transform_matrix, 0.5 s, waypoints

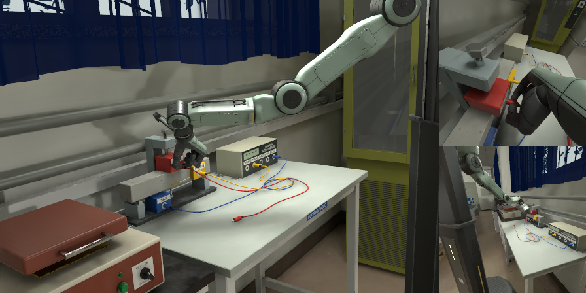R 734 -226 995, 33 -26 -91, -77 -63 -11, 0, tips 22 42 128, 25 67 131, 8 54 76, -13 51 68. Base. Camera 822 1206 1387, -15 -96 -22, -98 17 -6
matrix: 0.543 -0.770 0.334 0.734 -0.734 -0.629 -0.256 -0.226 0.407 -0.106 -0.907 0.995; gripper: 0.000; thumb: 0.022 0.042 0.128; index: 0.025 0.067 0.131; middle: 0.008 0.054 0.076; ring: -0.013 0.051 0.068
base: 0.000 0.000 0.000

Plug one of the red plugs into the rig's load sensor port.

matrix: 0.542 -0.771 0.334 0.742 -0.735 -0.628 -0.256 -0.237 0.407 -0.107 -0.907 0.996; thumb: 0.027 0.069 0.112; index: 0.031 0.041 0.112; middle: 0.008 0.053 0.076; ring: -0.014 0.051 0.067
base: 0.000 0.000 0.001
